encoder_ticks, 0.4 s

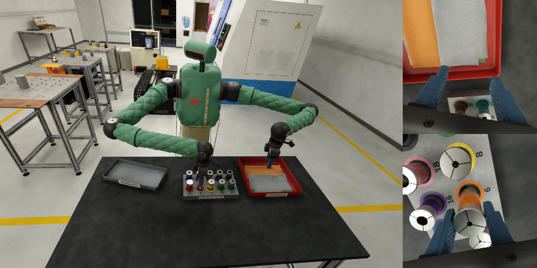R joints 83 30 -87 105 84 -91 -15, 731 -2 959, -1 0 -100, 100 0 -1, 37. L joints 86 66 -79 116 91 -97 -55, 687 368 1057, 0 0 -100, 97 -26 1, 56. Torso joints 672. Base. Camera 1454 -87 1747, -83 8 -56, 4 100 7
2998,2384,1057,3240,3006,1011,1879,37,3026,2795,1145,3364,3082,950,1419,56,672,0,0,2048

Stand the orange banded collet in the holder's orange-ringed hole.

2985,2384,1050,3238,2991,1022,1877,27,3025,2795,1144,3364,3079,952,1419,56,675,0,0,2048
